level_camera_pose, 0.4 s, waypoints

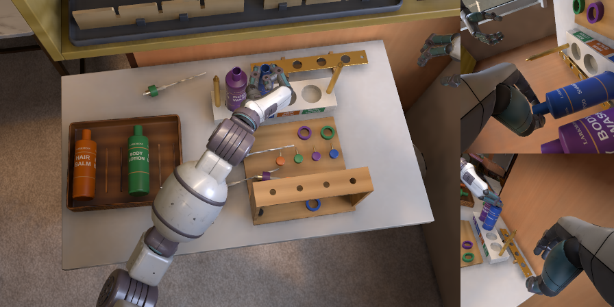R 484 925 541, -23 95 20, -72 -31 62, 50, tips 21 23 153, 30 93 155, 6 93 154. L 84 987 574, -14 27 95, -99 4 -15, 6, tips 21 -41 152, 23 -78 154, 9 -56 79. Base. Camera 1195, 0 94 34, 100 0 0
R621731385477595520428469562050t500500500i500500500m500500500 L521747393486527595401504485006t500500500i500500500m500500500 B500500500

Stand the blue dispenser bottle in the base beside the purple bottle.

R619736389483596520430473566053i500501500m500501500 L521747393486527595401503485000t501496499i501504499m500501500 B500501500
